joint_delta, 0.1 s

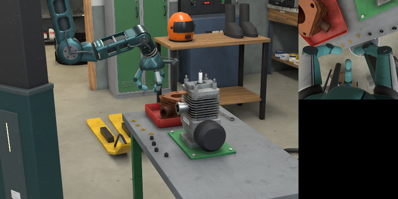R joints 39 0 104 26 -72 142, 386 -185 163, 2 3 -100, -100 3 -2, 34, tips 0 -26 137, 21 12 137, -22 13 136. Torso joints 828. Base. Camera -1030 -1163 664, 78 55 -30, 57 -82 -3

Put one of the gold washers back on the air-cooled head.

R473490473510529476482t500504498i486492491m514492491
